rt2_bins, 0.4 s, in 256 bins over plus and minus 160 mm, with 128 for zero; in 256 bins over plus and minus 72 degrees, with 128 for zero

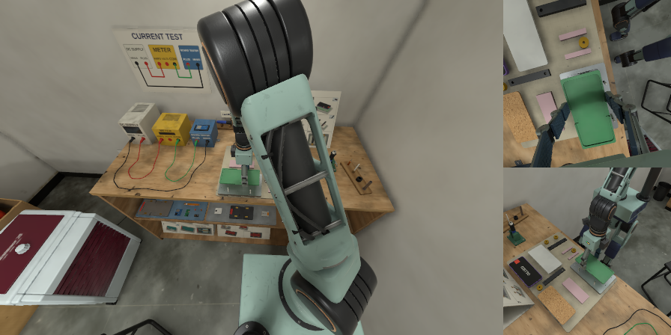R 437 183 92, 1 0 -100, -100 1 -1, 82. Base. Camera -5 138 690, 63 3 -78, 4 -100 0

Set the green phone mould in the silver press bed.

0 125 127 124 128 128 128 122 128 128 128
